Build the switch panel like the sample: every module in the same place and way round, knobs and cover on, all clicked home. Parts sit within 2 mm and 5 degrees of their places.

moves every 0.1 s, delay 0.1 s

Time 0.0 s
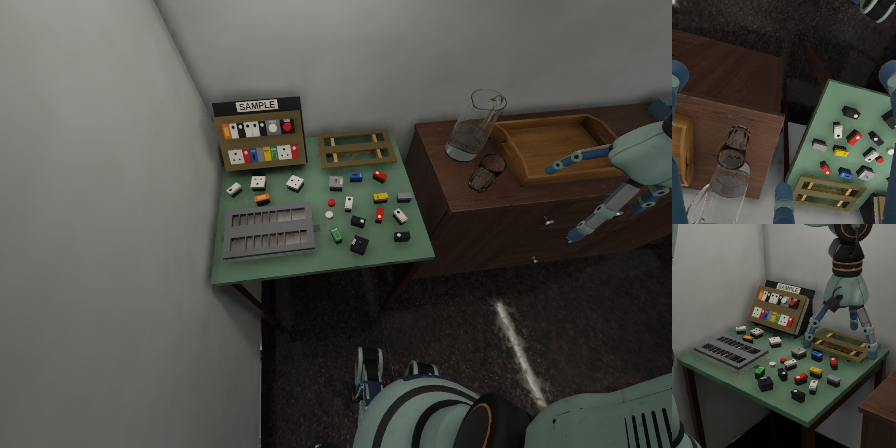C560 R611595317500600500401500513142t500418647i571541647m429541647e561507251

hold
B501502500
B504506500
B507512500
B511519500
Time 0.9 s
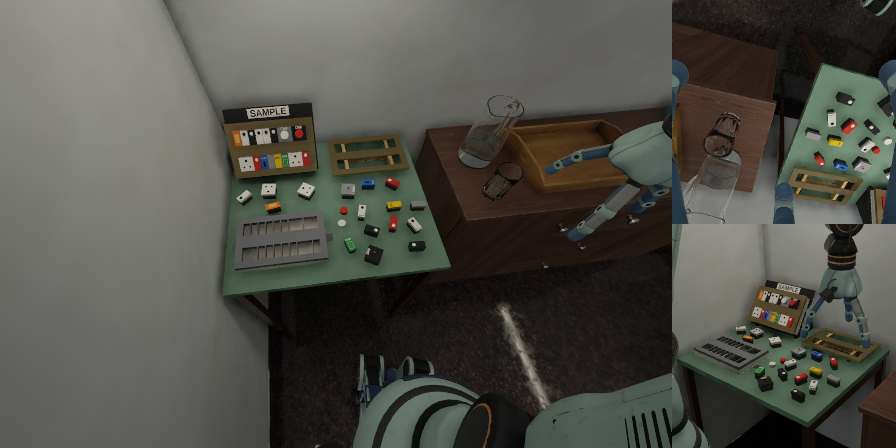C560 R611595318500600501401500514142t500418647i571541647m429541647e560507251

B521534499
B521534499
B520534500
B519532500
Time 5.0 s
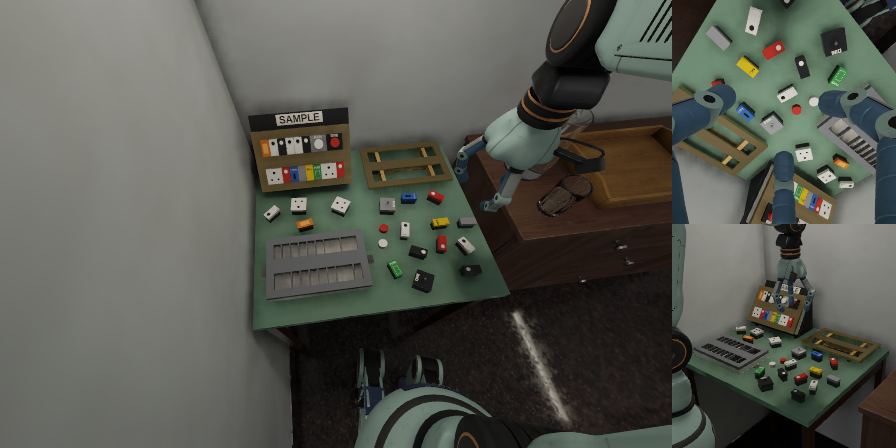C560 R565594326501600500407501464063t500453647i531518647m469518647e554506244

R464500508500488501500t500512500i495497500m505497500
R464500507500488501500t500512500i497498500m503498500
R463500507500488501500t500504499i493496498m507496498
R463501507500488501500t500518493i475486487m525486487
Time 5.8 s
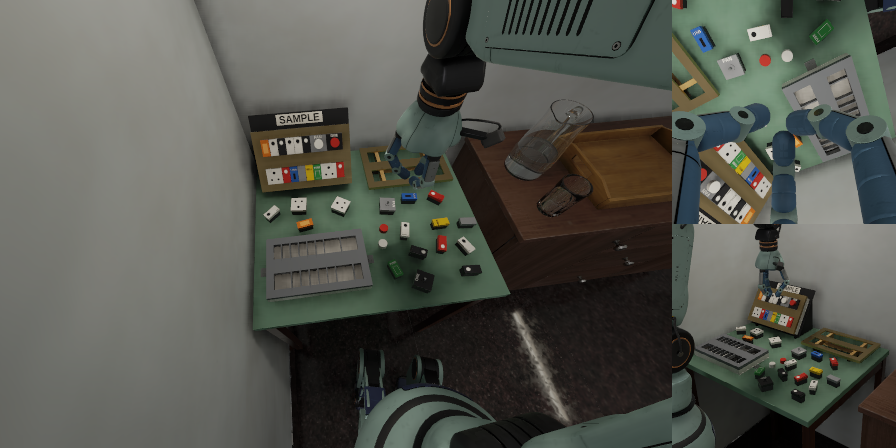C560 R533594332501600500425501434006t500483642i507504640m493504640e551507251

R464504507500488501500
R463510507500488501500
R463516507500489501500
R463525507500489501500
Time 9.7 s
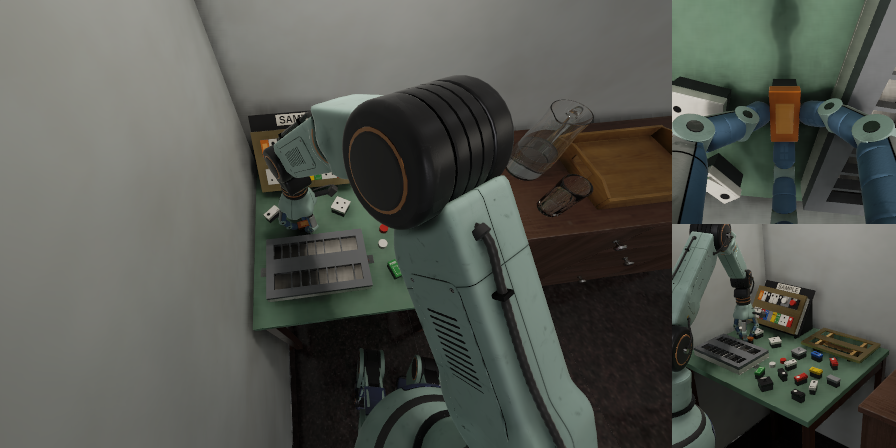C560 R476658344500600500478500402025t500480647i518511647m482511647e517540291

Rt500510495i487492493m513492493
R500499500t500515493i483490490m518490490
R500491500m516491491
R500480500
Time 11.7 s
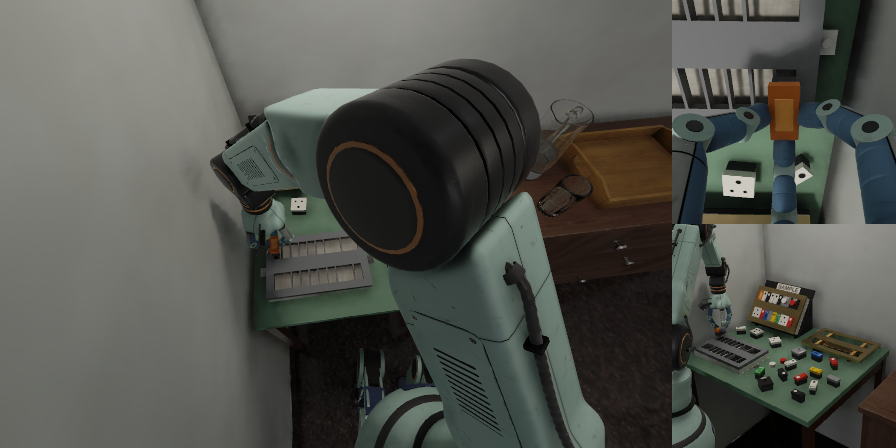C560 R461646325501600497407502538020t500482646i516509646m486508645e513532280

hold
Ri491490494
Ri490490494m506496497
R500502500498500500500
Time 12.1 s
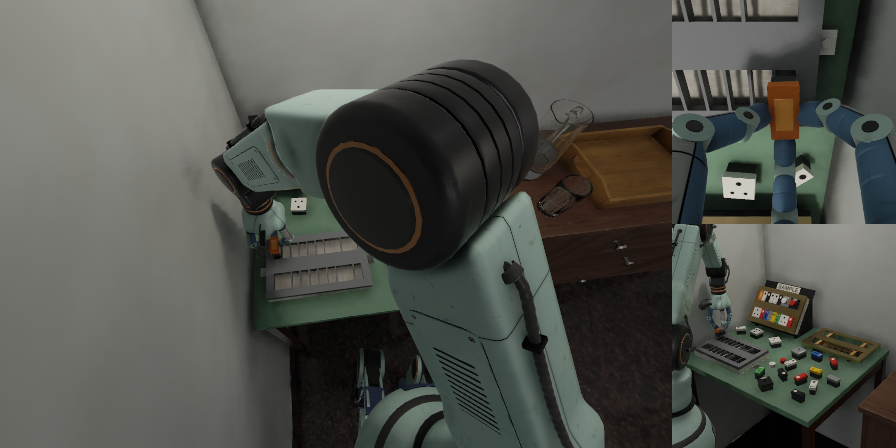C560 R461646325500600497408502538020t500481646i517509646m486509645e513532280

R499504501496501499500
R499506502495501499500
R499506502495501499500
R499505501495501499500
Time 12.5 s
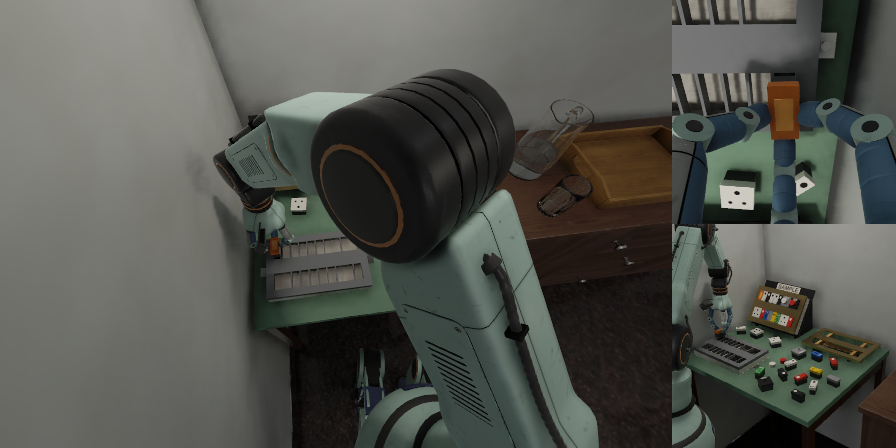C560 R461648325501600491408505539020t500481646i517509646m486509645e512535282

R499505501
R500506501499500499500
R500505500i490490493m505496497
R500503501
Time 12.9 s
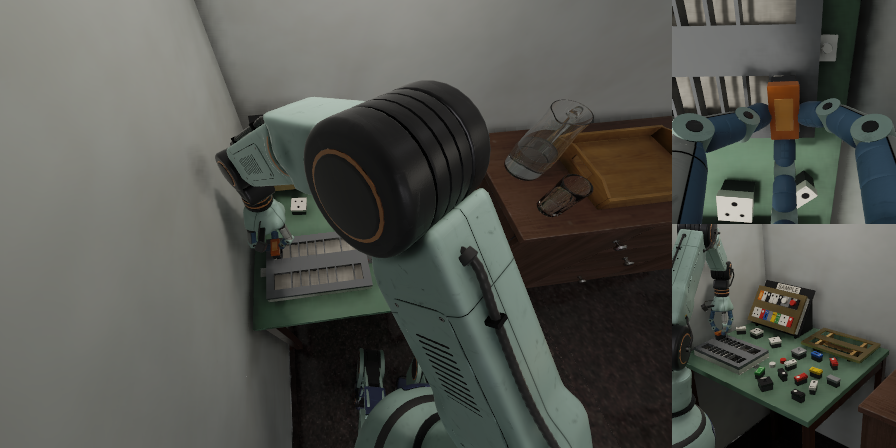C560 R461650325503599487408508539020t500481646i517509646m486509645e510538284

R500502500504500501500
R501503498509500501500
R501503496511500501500
R500502497507500501500t501510495m504497498
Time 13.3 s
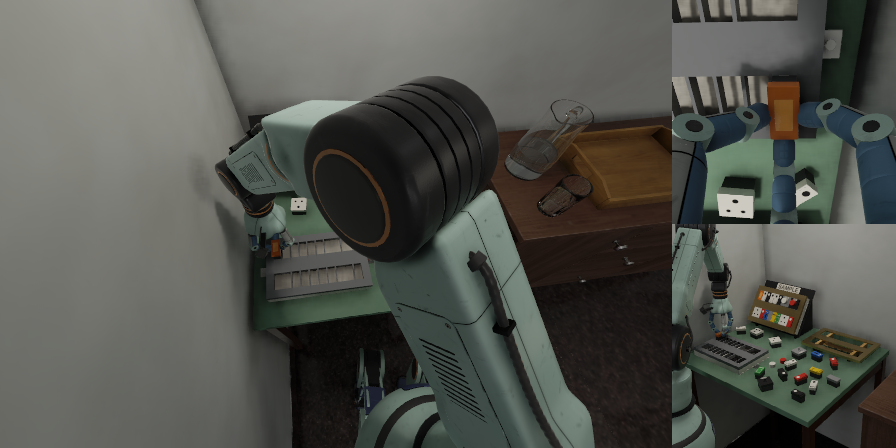C560 R461652325502600495408503540020t500481646i517509645m486508645e510536283

hold
Rt501512494i489489493m506496497
Rt501513494i487488492m508494496
Rt501510496i490491495m506496497
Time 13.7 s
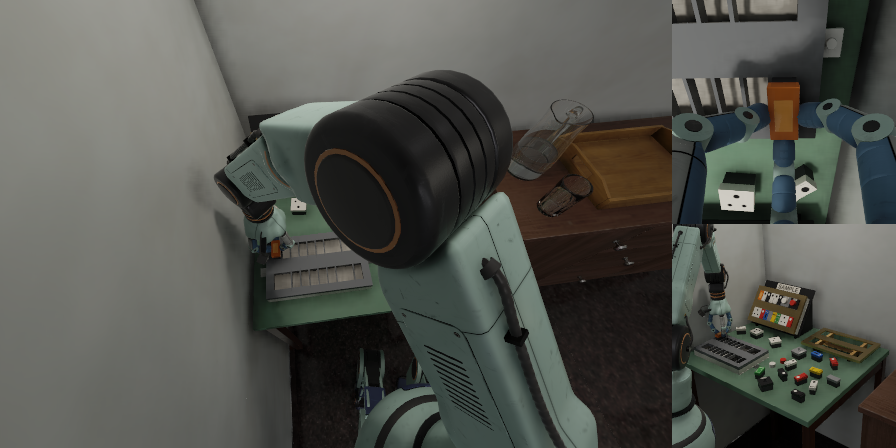C560 R461652325501600500408501540020t500481646i517509645m486508645e511534281

Rt500503499i497497499m502499499
Rt500498500i501501500m499501500
Rt500496500i503502500m497502500
Rt500495500i505502500m494503500
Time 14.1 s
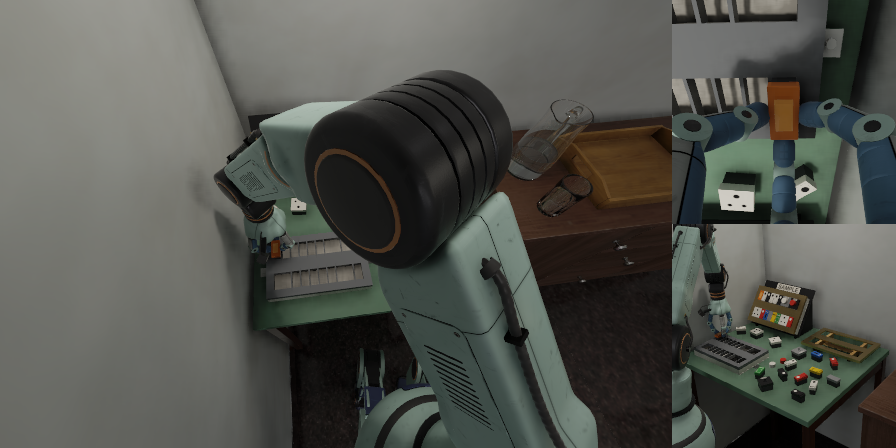C560 R461652325501600499408501540024t500479646i518510646m484509645e511534281

Rt500494500i506503500m493504501
Ri504502501m494503501
Rm496502501
Ri501501501
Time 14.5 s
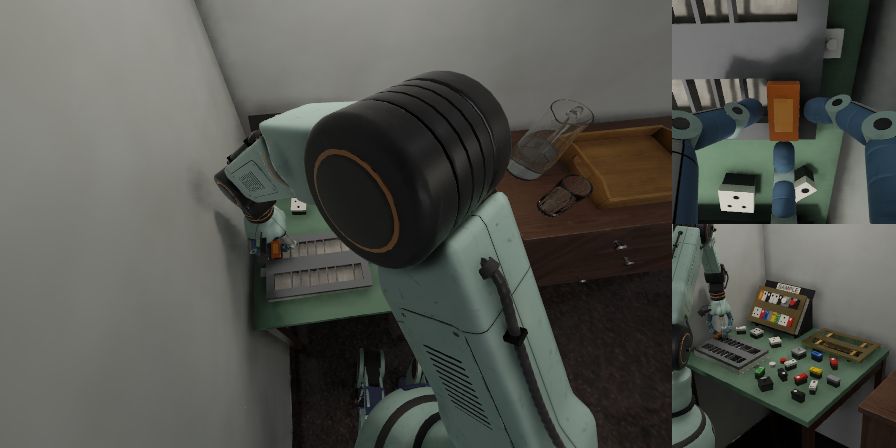C560 R461652325501600499408501540037t500473646i524513646m477513646e511534281

hold
hold
R500489500t500506500i496498500m504498500
R500479499500498500500t500509501
R502483497500485501500t500504501i495498500
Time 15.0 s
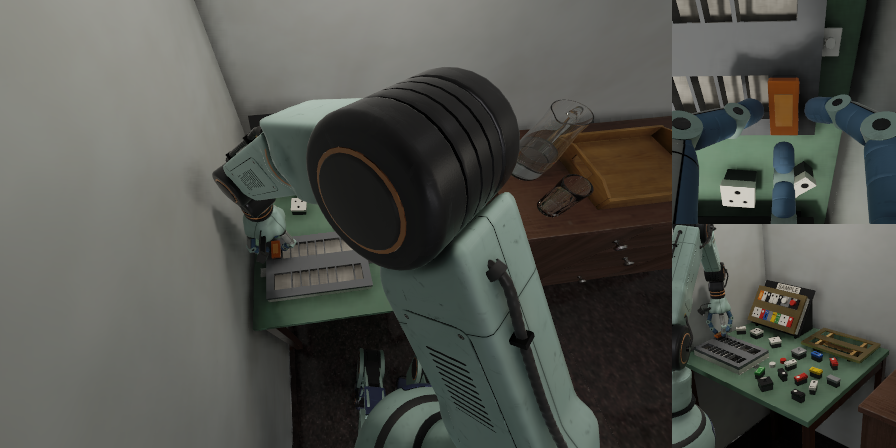C560 R461649325501600499408501540034t500476646i522513647m478512646e511534281

R505493495500471501500t500504500i495498500m504498500
R506499495500465501500i496497500m504498500
R505502495500467500500t500501500i499499500m501500500
R503506496500479500500t500505498i495497497m505497498
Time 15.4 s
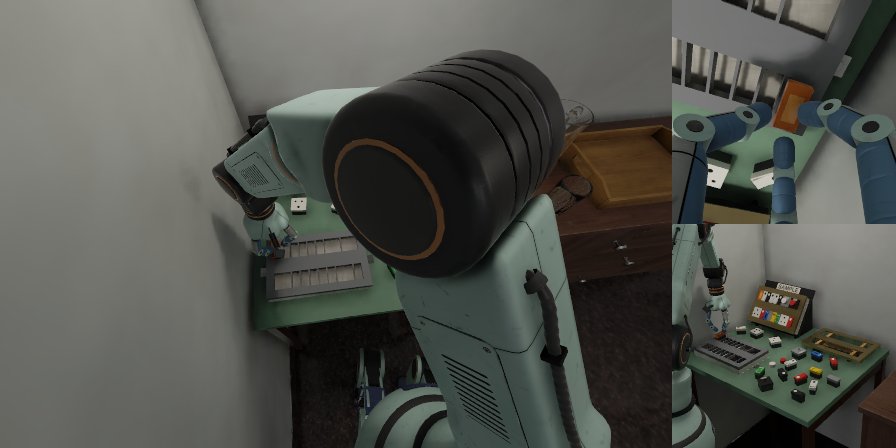C560 R463646323500600500400500500023t500481647i517510647m483510646e514530278

R501508498t500501500i499500500m500499500
R501510500500499500500t500505498i493496497m506496497
R500511500t500508496i488493494m511493494
R500512500t500512494i484491491m516491491
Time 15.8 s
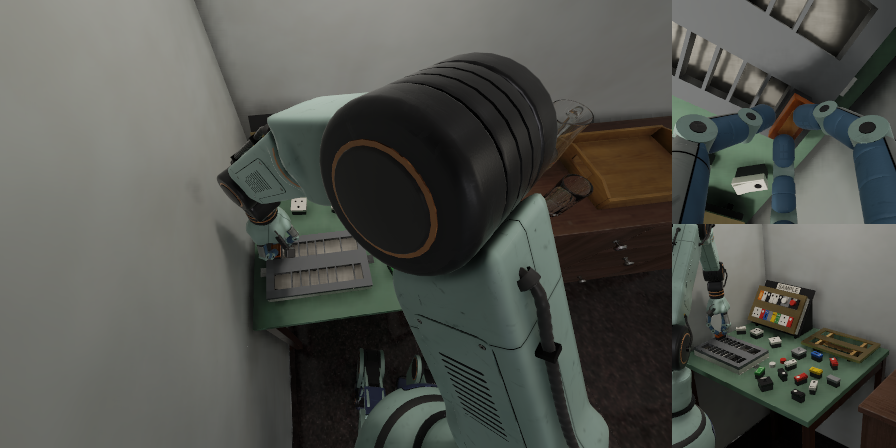C560 R463650322500600500401500487009t500487644i510506643m489506643e513531279

R501514500t500495502i506503504m495503504
R501515500i512508508m489508508
R500514500i513508508m490507507
Ri514509508m488507507
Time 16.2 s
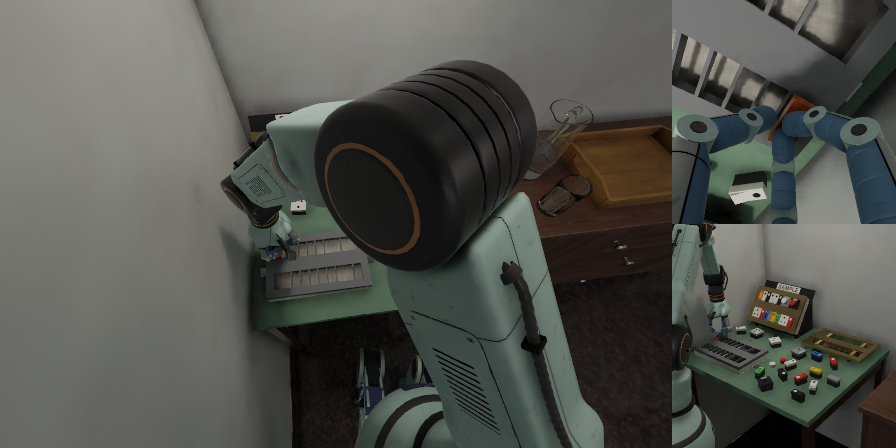C560 R463653323499600501401499487006t500483646i507504641m493504641e512532281

Ri516510509m486509508
R500511500i517510508m485509508
Ri519510508m484509508
R500508499t500494501i526514508m477513508
R500502499t500489501i534518507m469518507
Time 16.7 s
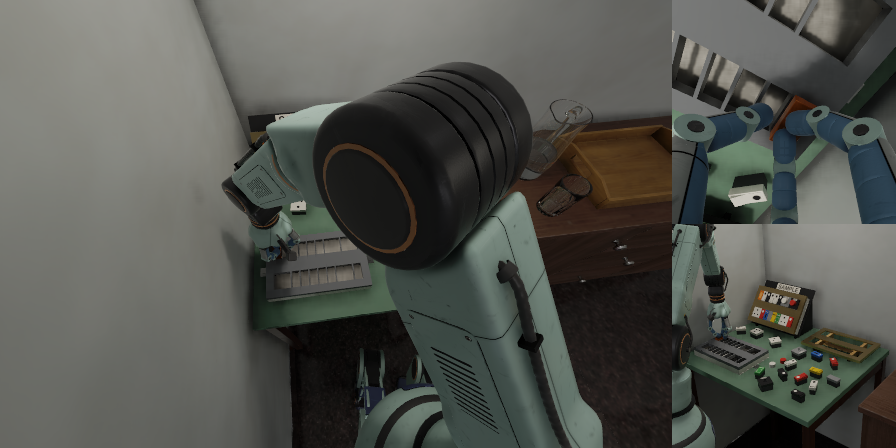C560 R463653323499600500401499487009t500482646i508506643m492505643e512533281

R500494499t500490500i536519506m466519506
R503490501499501500500i531517503m471516503
R509487503500503500500i505503499m490505499
R524487505500507500500i487493498m509494498
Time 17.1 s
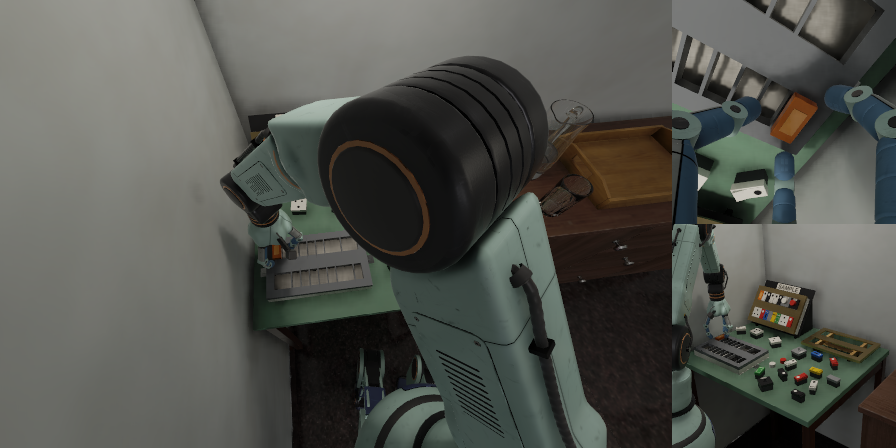C560 R465650322500600500401499488068t500471647i544525649m459524649e515530279

R538491508500510500500i483490498m515491498
R550495512500513499500i487493498m513493498
R557498514500516499500m507496499
R560500514500517500500
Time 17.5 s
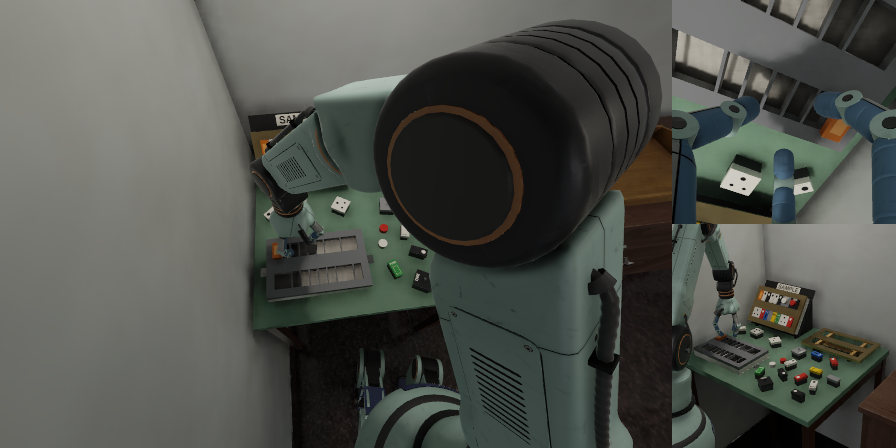C560 R482646326500600500400500504046t500471647i527516647m472516647e526525278

R561500514500516500500
R560500514500516499500
R560500514500516499500
R559500514500516499500
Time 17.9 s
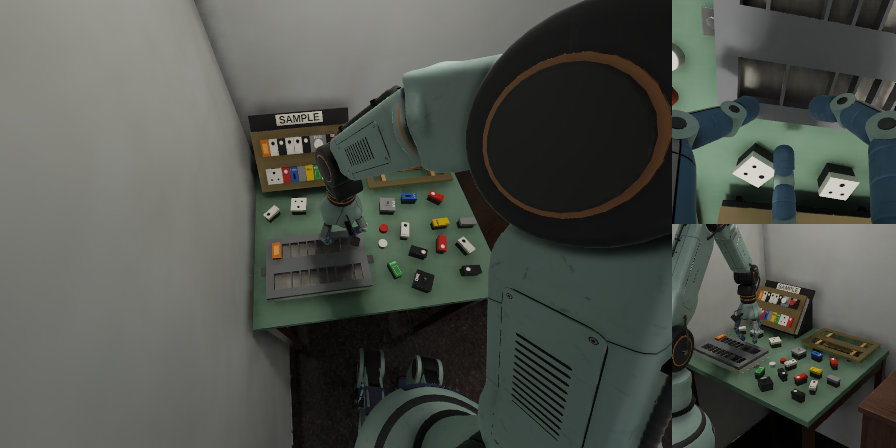C560 R509646333499600500404499529043t500471647i526515647m474515647e538522279

R560500514500516499500
R560501514500516499500
R557502513500516499500
R549507511500514499500
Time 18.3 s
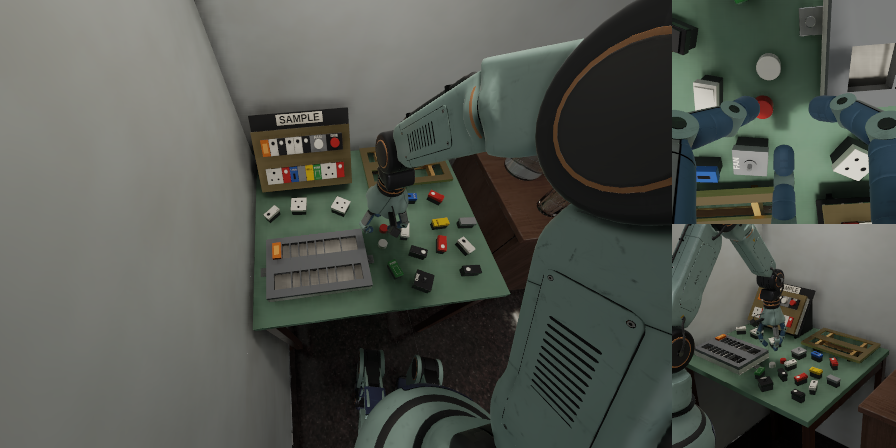C560 R535647338499600500414499551043t500471647i526515647m474515647e548522280

R537512509500510499500
R522514505500506499500
R509511502
R502507500
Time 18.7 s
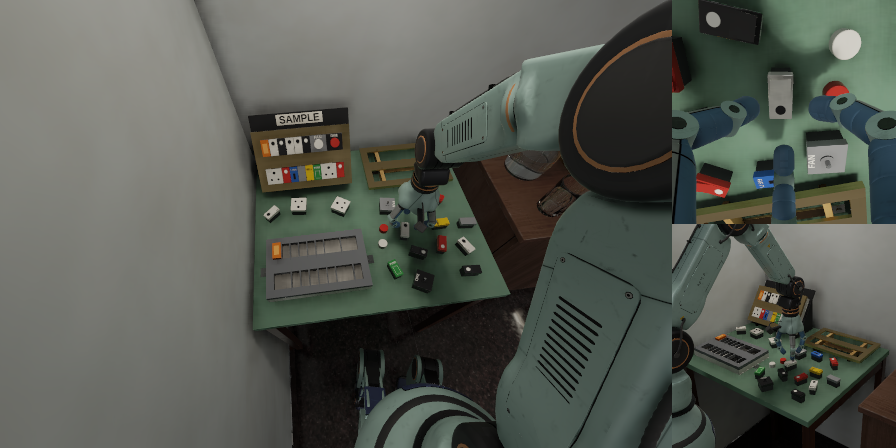C560 R548651341500600500422500562043t500471647i526515647m474515647e552525284

R500502500
R500500500
hold
R500501500t500505500i496497500m504498500
R499505499
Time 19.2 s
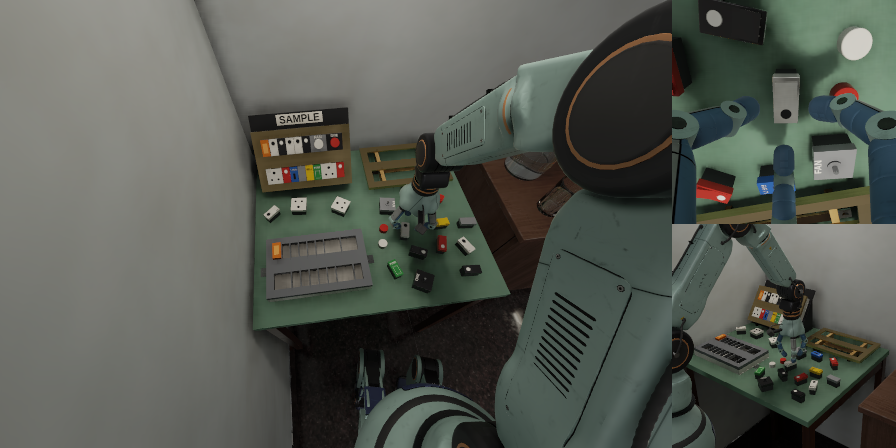C560 R549652342500600500422500562043t500471647i526515647m474515647e552525284

R498511498t500505500i496498500m504498500
R499513498t500505500i496498500m504497500
R500513499t500505500i496498500m504497500
R500508500t500505500i496498500m504497500
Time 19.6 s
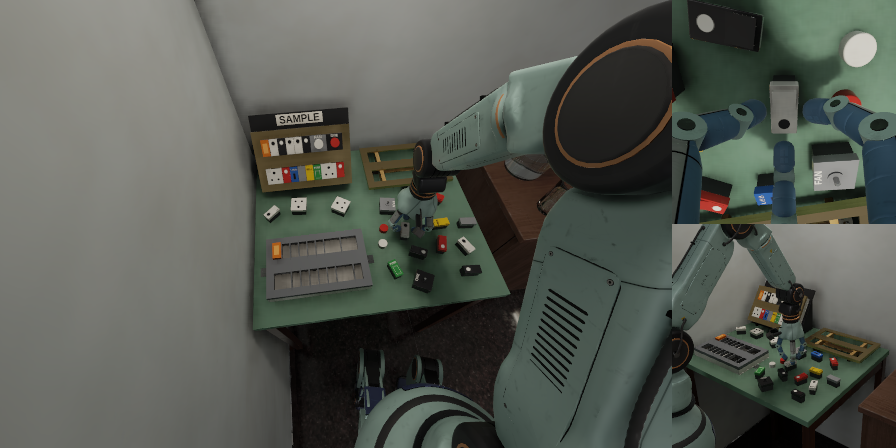C560 R548657341500600500422500562031t500478647i521512647m479512647e552527287

Rt500505500i496498500m505498500
Rt500501500i498499500m505498500
Rt500504498i495497497m505497497
Rt500508496i489493494m511494494
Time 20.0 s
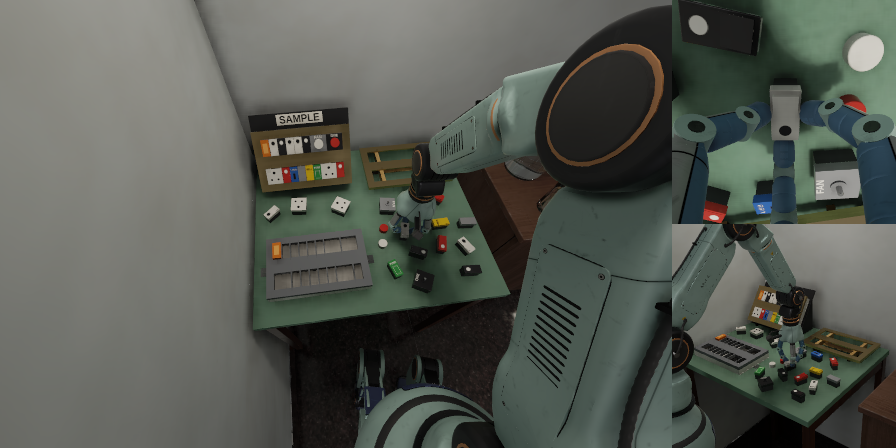C560 R548658341500600500422500562025t500481647i519511647m482510647e551527288

Rt500513494i484490491m515491491
R500498500t500513494
R500490500
R499481500i485490492
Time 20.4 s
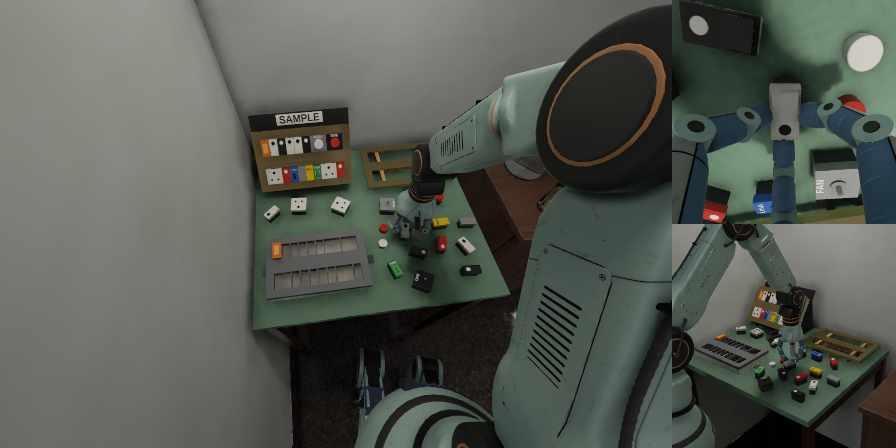C560 R548657341500600500422500562021t500482646i517510646m484509645e551527287

R493471499500499500500
R485466497i484490491
R469471494499497500500t500513493
R454481491499495500500i484489491
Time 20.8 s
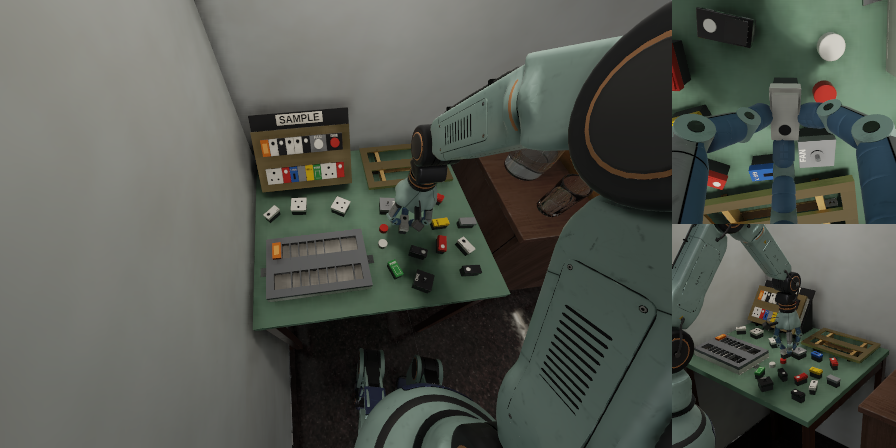C560 R541644340500600500420500560021t500482646i517510646m484509645e549521279

R441490489499494500500
R436497488499494501500
R434500487499494501500
R434500487499493501500
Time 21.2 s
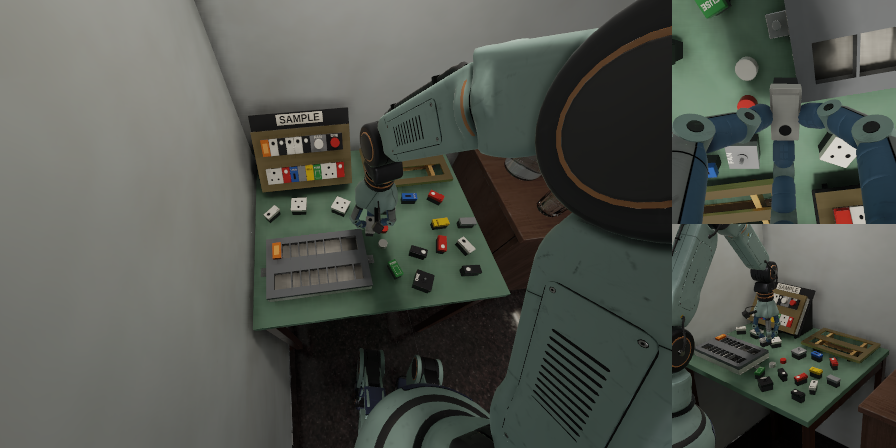C560 R515641334501600499415501553021t500482646i517510646m484509645e540520277

R432500487499493501500
R433501487499494501500
R433501487499494501500
R436502487499494501500t500512494i485488491
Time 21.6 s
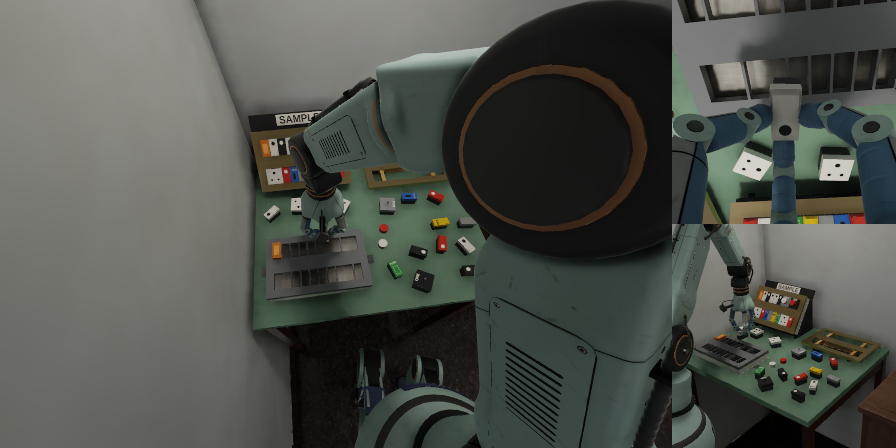C560 R485641329501600497410502544021t500482646i517510646m484509645e527524278

R447506489499495501500
R459509492499496501500
R476510496500497501500
R489509499
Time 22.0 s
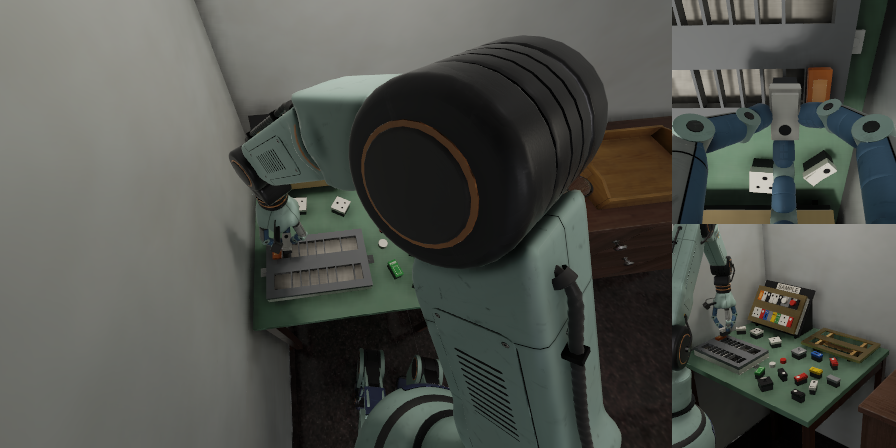C560 R468644325501600496408502539021t500482646i517510646m485509645e518528279

R497505500
hold
hold
R500501500
